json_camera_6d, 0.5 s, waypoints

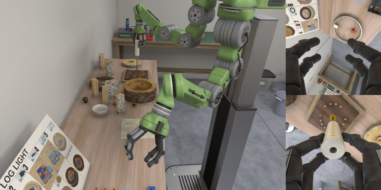R -28 -381 1764, -2 87 48, -60 -40 70, 23, tips 18 -19 146, 18 20 146, -18 5 141, -18 -5 141. L -10 199 744, -42 91 1, 87 40 29, 51, tips 18 33 147, 18 -33 147, -18 -33 147, -18 33 147. Base. Camera 779, 3 -88 -48
{"right": {"position": [-0.028, -0.381, 1.764], "rotation": [-0.803, 0.271, -0.530, -0.595, -0.402, 0.696], "gripper": 0.023, "thumb": [0.018, -0.019, 0.146], "index": [0.018, 0.020, 0.146], "middle": [-0.018, 0.005, 0.141], "ring": [-0.018, -0.005, 0.141]}, "left": {"position": [-0.010, 0.199, 0.744], "rotation": [-0.264, -0.129, 0.956, 0.867, 0.403, 0.293], "gripper": 0.051, "thumb": [0.018, 0.033, 0.147], "index": [0.018, -0.033, 0.147], "middle": [-0.018, -0.033, 0.147], "ring": [-0.018, 0.033, 0.147]}, "base": [0.000, 0.000, 0.000]}

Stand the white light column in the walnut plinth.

{"right": {"position": [-0.028, -0.362, 1.773], "rotation": [-0.804, 0.271, -0.530, -0.595, -0.404, 0.695], "gripper": 0.008, "thumb": [0.018, 0.010, 0.132], "index": [0.018, -0.025, 0.117], "middle": [-0.018, -0.021, 0.124], "ring": [-0.018, 0.021, 0.124]}, "left": {"position": [-0.010, 0.199, 0.743], "rotation": [-0.264, -0.130, 0.956, 0.867, 0.403, 0.294], "gripper": 0.051, "thumb": [0.018, 0.033, 0.147], "index": [0.018, -0.033, 0.147], "middle": [-0.018, -0.033, 0.147], "ring": [-0.018, 0.033, 0.147]}, "base": [0.000, 0.000, 0.000]}
